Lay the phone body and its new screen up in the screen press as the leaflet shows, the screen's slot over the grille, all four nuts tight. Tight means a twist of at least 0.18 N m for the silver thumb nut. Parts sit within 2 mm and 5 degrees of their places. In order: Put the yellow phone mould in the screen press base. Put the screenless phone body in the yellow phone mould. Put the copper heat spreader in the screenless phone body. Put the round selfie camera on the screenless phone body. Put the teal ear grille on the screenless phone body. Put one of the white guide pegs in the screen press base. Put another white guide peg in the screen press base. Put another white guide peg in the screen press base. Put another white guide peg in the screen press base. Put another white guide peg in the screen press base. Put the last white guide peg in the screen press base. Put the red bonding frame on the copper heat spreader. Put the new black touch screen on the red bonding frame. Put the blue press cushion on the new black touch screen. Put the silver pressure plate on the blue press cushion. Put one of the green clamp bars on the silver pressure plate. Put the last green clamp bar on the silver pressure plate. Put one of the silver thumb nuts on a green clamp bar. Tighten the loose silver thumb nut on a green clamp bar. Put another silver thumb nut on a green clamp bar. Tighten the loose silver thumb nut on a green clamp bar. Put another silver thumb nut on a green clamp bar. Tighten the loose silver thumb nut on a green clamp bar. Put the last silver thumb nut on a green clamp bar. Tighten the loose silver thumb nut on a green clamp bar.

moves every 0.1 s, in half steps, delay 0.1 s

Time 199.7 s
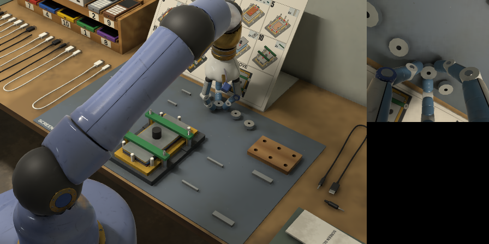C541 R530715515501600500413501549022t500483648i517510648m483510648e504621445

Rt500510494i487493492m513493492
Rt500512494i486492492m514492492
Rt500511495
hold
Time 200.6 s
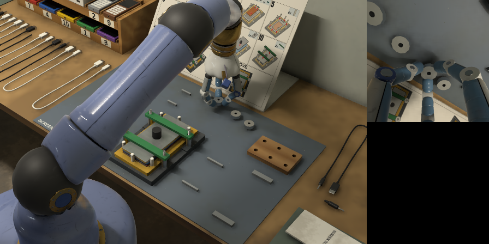C541 R530712515501600500412501548019t500484646i516509646m484509646e504619444

R449446474500444500500
R428456464500422500500e490450454
R417464458497408500500
R414468457497404500500
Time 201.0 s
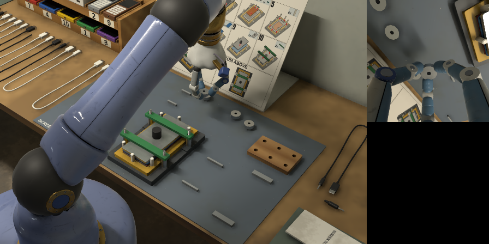C541 R517701509501600500400501504019t500484646i516509646m484509646e501609436

R411470457499404501500
R412470456499406501500
R417472458499408501500
R422480461499414501500
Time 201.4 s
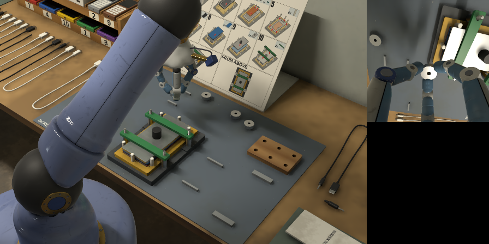C541 R499694500502600500420502440019t500484646i516509646m484509646e497600427

R436498467497428503500
R451514477497446503500
R472522488499470501500
R486522494499488501500t500510495i486491492m513494493
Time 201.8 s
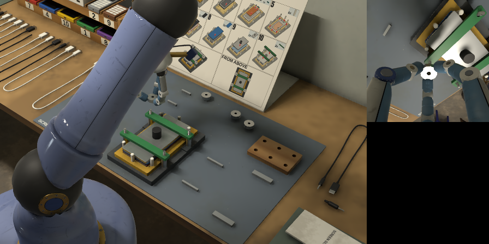C541 R487695495501600500456500410019t500484646i516509646m484509646e495597422

hold
R500504500501500501500
hold
hold
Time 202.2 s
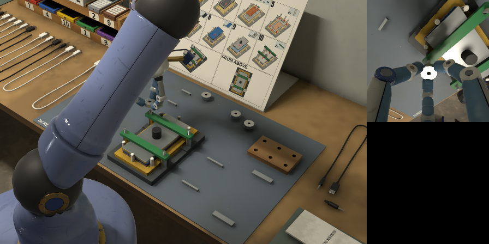C541 R486697494501600500459500409019t500484646i516509646m485509646e496597423

R501510501500500497500
R501518501499500493500
R500518500
R499512499500500497500
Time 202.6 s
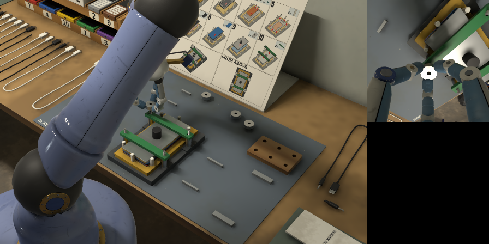C541 R486699494503600500459501409019t500484646i516509646m485509646e496598424

R501512499
R500514500
R500510500
hold
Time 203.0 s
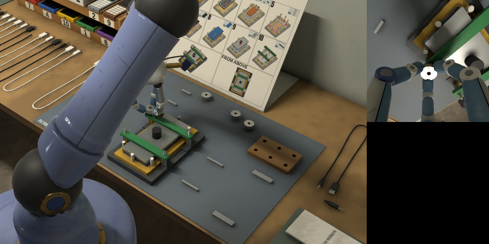C541 R486702494504600500459501409019t500484646i516509646m485509646e496598425

hold
R501502501500548500500e491496505
R501502501500596500500
R503502500500618500500
R503502500500620500500i485493492m511493495
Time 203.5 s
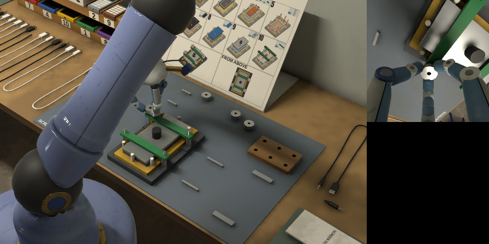C541 R486702494504600499432502427019t500484646i517509646m485509646e494597426

R503502500500622500500
R503502500500620500500
R501502499501620499500
R501502499500620500500
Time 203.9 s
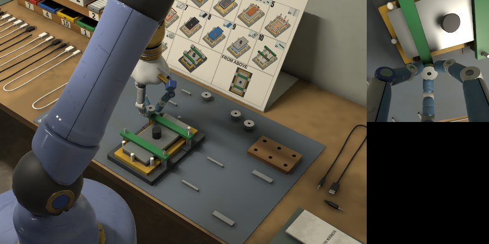C541 R487702494502600497400502504019t500484646i517509646m485509646e487594429

R500502500500622500500
R500502500500620500500
R500502500500620500500
R501502499500622500500e480492505
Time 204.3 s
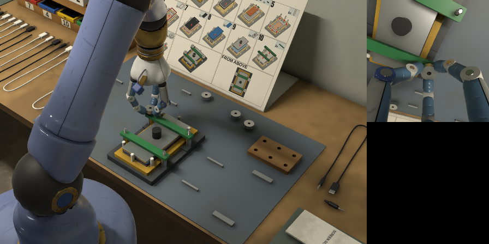C541 R487702494500600497438502578019t500484646i517509646m485509646e480591431

R500502500500622500500
R500502500500620500500
R499502499500620500500
R499502499500620500500
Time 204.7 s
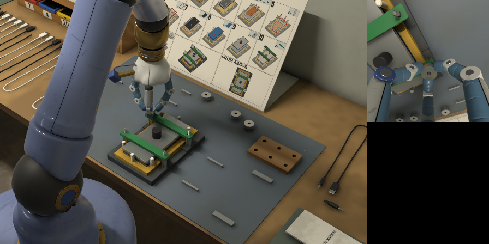C541 R487702494498600498520502598019t500484646i517509646m485509646e475590431

R500502500500620500500
R499502501500620500500t501510496i484494493m510493495
R499502501500620500500
R499502501501620499500
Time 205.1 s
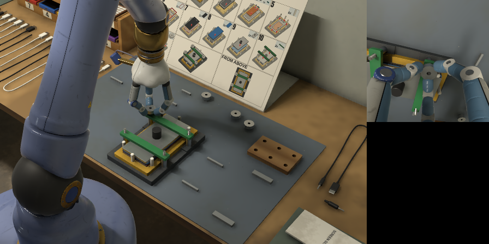C541 R486702493498600501587502549019t500483646i517509646m485509646e470588432

R499502501501622499500
R499502501500622500500
R499502501500620500500
R499502501500620500500
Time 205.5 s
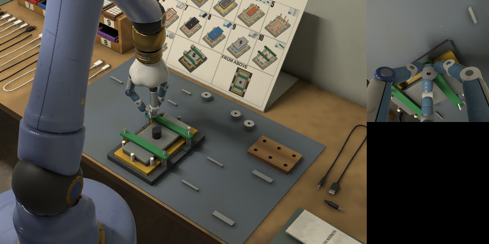C541 R486702494500600503594501465019t500484646i516509646m484508646e464587434

R499502501500620500500
R499504501500614500500e481502509
R500502500501574499500
hold
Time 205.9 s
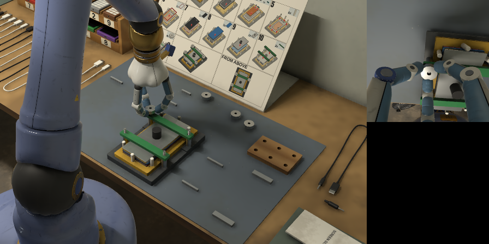C541 R486702494502600502536501407019t500484646i516510646m485509646e459587436

Rt501510495i485492491m512494494
hold
Rt501508496i488494494m509495496
Rt500503499i496498499m503498499
Rt500499500i500500501m499500500
Rt500499500i501501500m499501500
Rt500498500i501501500m499501500
R500502500t500498500i502501500m498501500
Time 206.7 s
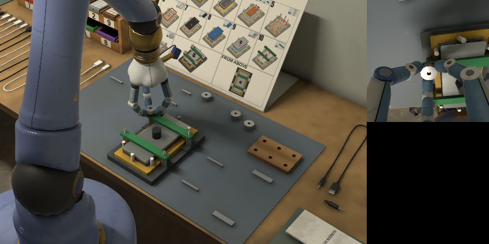C541 R486702494503600503524502403023t500482647i518510647m483509646e458587435

Rt500493500i505503500m495503500
Rm495503500
Rt500495500i503502500
hold
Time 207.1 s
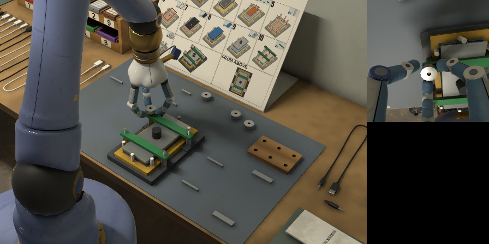C541 R486703494503600502524502403033t500476647i522513647m479512646e458587436

R500500500499492501500
R500500500497452500500
R500500500497410500500
R501500499497386500500
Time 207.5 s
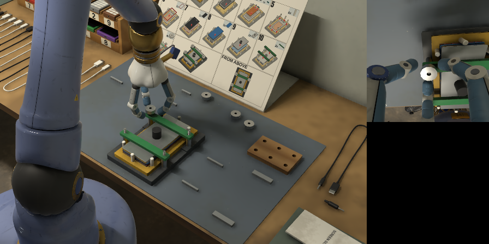C541 R486703494503600502537501407036t500474647i523513647m478513646e459588436

R503500500497382500500
R503500500497382500500
R501500501497382500500
R501500499497380500500
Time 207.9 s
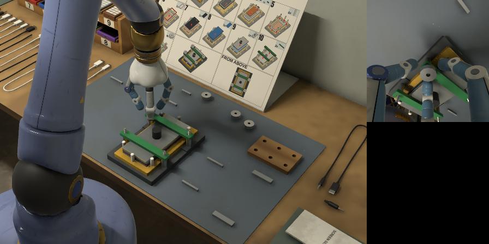C541 R486703494502600501594499465036t500474647i523513647m478513646e464588435

R501500499499380501500
R501500499499382501500
R501500501499382501500
R499500501499382501500
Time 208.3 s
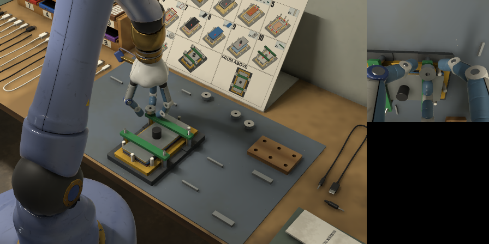C541 R486703494501600500587499549036t500474647i523513647m478513646e469588433

R500500500500382500500
R500500500500380500500e530506488
R500500500500380500500
R500500500500382500500
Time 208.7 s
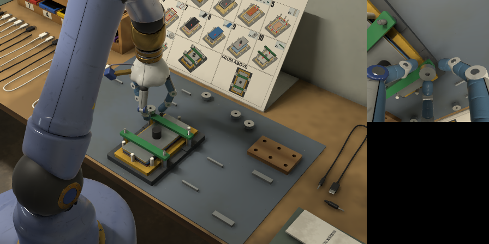C541 R486703494501600500519500598036t500474647i523513647m478513646e474589432

R499500499500382500500
R499500499500382500500
R500498500500382500500
R500500500499382499500
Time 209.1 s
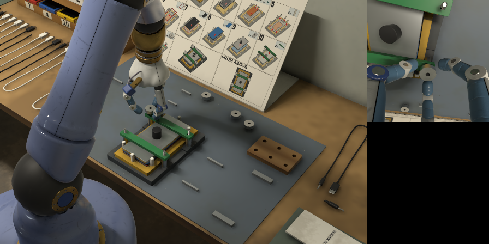C541 R486703494501600500446500584036t500474647i523513647m478513646e480591429

R500500500499382499500
R500500500500382500500e543516490
R500500500499382501500
R500500500499382501500
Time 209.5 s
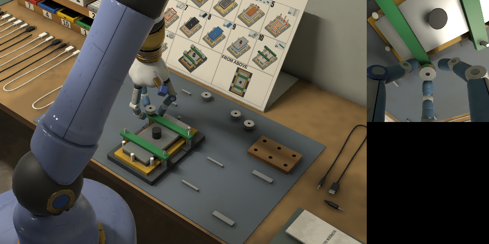C541 R486703494501600500400501503036t500474647i523513647m478513646e487593428

R500500500500382500500
R500500497500380500500
R500500497500388500500
R500500500500430500500
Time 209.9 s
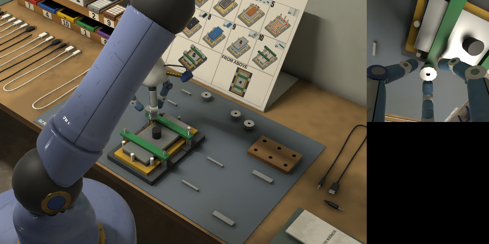C541 R486703494501600499433500426036t500474647i523513647m478513646e496598426

R500500500500474500500
hold
R500500500
Rt500503500i497498500m502499500
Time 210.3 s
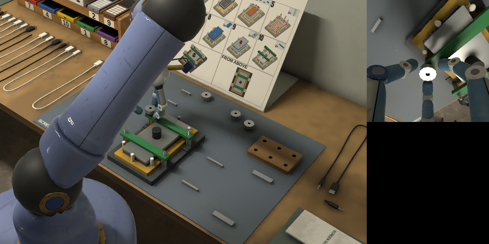C541 R486703494501600499459500409036t500474647i523513647m478513646e499600425

Rt500508500i492495500m507496500
Rt500512500i489493500m510495500
Rt500504500i498498499m503499500
Rt500504498i494497497m505497498
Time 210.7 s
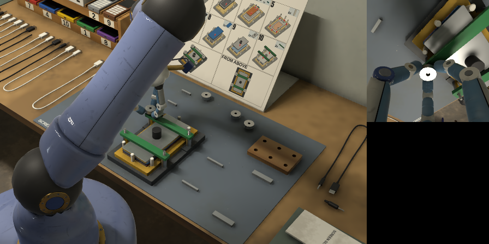C541 R486703494501600499459500409022t500482647i516510648m483510647e499600425

Rt500507495i489494493m510494494
R500500500500508500500t500510495i486492493m513492493
R500498500500548500500i487492493m512493493
R500498500500592500500
R500498500500614500500
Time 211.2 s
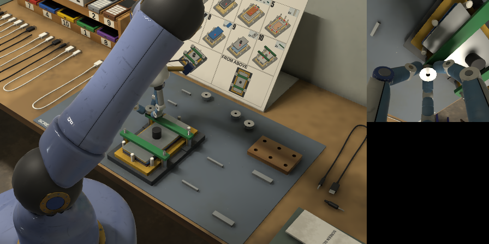C541 R486703494501600499447500415020t500482646i516509646m484509646e497599425

R500498500500618500500
R500498500501618499500
R500498500501620499500
R500498500500620500500
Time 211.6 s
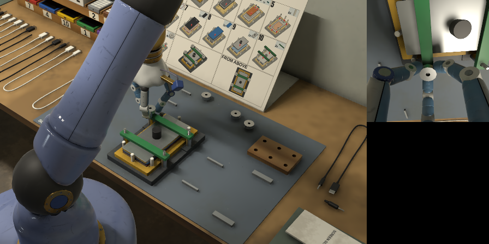C541 R486703494501600499404500472020t500482646i516508646m485509645e489594427

R500498500500618500500
R499498499500618500500
R499498499500620500500e473492506
R500498500500618500500
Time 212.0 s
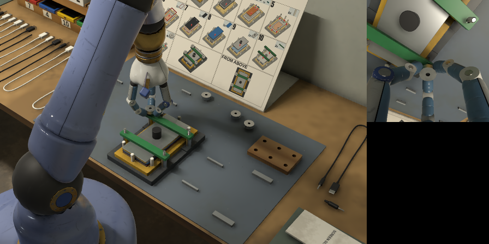C541 R486703494501600499417501556020t500482646i516508646m485509645e481591430

R500498500500618500500
R499498499500618500500
R499498499500620500500
R500498500501620499500
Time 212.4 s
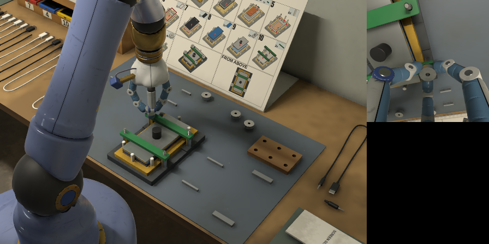C541 R486703494500600499499501600020t500482646i516508646m484509646e475590431

R500498500501618499500
R500498500500618500500
R500498500500620500500
R500498500500620500500
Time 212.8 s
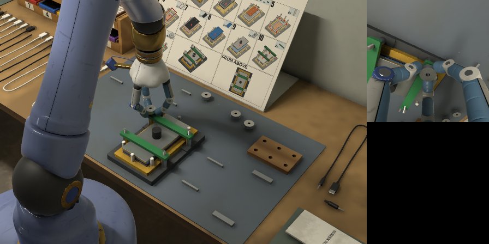C541 R486703494500600500576500565020t500482646i515508646m484509646e470589433

R500500500500618500500
R500500500500618500500
R500498500500618497500
R500498500500618497500
